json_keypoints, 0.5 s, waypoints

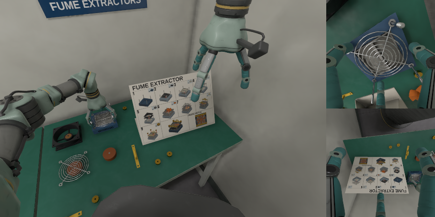R 449 -56 433, 0 0 -100, 0 100 0, 142, tips 0 -82 147, 71 41 147, -71 41 147. L 591 428 55, 0 -1 -100, 85 53 0, 120, tips 0 69 147, 59 -33 147, -58 -33 146. Base. Head 9 44. Camera 108 15 649, 71 12 -70, 16 -99 0
{"right": {"points": [449.2, -56.1, 552.5, 448.6, -137.2, 432.5, 449.2, 24.9, 432.5], "thumb": [0.0, -81.8, 146.7], "index": [70.7, 40.8, 146.7], "middle": [-70.7, 40.8, 146.7]}, "left": {"points": [590.5, 428.7, 175.5, 650.0, 464.8, 55.3, 531.8, 390.6, 55.6], "thumb": [0.0, 69.2, 146.7], "index": [58.9, -33.4, 146.5], "middle": [-57.7, -32.8, 146.4]}, "base": [0.0, 0.0, 0.000], "head": [0.164, 0.769]}

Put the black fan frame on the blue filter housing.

{"right": {"points": [449.1, -56.2, 552.5, 448.6, -137.1, 432.5, 449.2, 25.0, 432.6]}, "left": {"points": [590.3, 429.0, 233.6, 654.3, 467.9, 113.5, 527.2, 388.2, 113.7], "thumb": [0.0, 73.4, 146.7], "index": [63.4, -36.4, 146.5], "middle": [-63.8, -36.4, 146.4]}, "base": [0.1, 0.0, 0.000]}
